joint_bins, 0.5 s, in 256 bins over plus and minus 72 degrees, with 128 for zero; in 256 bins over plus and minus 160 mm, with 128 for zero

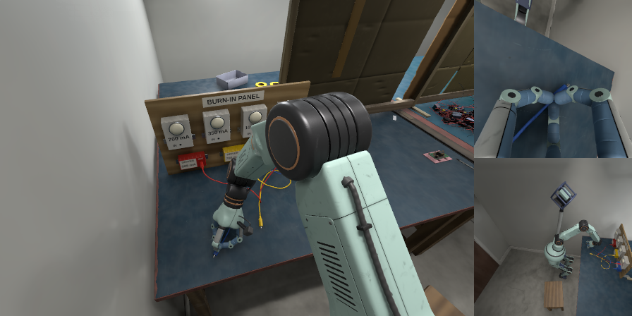R joints -7 33 105 29 58 -92, 354 157 757, -41 38 -83, 28 92 29, 5, tips 0 -8 133, 10 6 129, -10 7 132. Torso joints 152. Base. Head -16 43. Camera 62 187 1408, 70 -20 -68, -28 -96 0

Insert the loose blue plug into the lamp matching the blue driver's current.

136 106 138 144 117 164 0 128 129 127 126 127 127 131 126 127 128 128 128 128 128 128
